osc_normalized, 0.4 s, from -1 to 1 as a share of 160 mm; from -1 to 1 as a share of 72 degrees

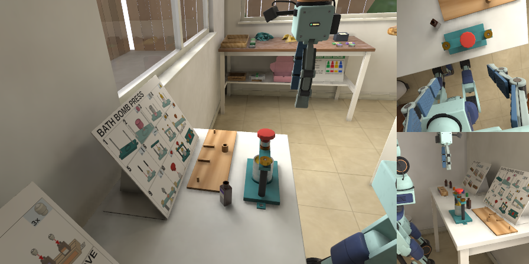R 292 -150 312, 0 0 -100, 1 -100 0, 100. Base. Camera 387 431 533, 22 -83 -50, -97 -23 -5

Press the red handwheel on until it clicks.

done
